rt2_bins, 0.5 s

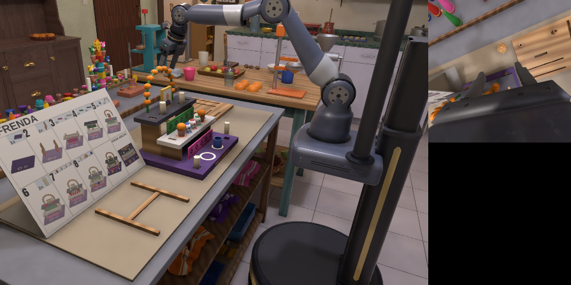R 719 97 293, 36 -3 -93, -7 -100 0, 68. Base. Camera -2 1199 595, 37 -82 -44, -90 -43 4

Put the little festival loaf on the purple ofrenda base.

0 165 120 73 128 116 199 89 128 128 128
